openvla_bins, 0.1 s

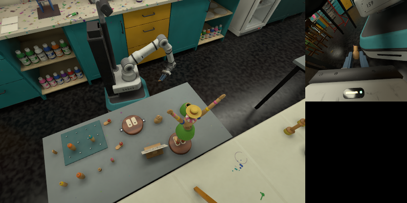R 96 -247 1745, -58 81 -13, -58 -30 76, 21. Base. Camera 1662, 1 -57 -82

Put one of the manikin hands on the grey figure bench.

130 128 107 116 142 132 0 128 128 128
